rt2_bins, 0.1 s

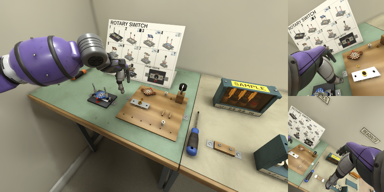R 415 -64 425, 0 0 -100, 100 0 0, 96, tips 15 -12 123, 21 106 124, 4 106 125, -13 107 122. L 536 291 70, 4 -11 -99, -98 -19 -2, 38, tips 15 -10 125, 15 -84 125, 7 -44 74, -10 -41 66. Base. Head 25 42. Camera 180 36 395, 67 31 -67, 42 -91 0

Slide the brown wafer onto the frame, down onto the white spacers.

0 128 128 128 128 128 128 0 128 128 128 128 128 128 128 128 128 128 128 128 139 115 127 132 130 159 152 128 128 128 128 128 128 128 128 128 128 128 128 128 128 128 128 128
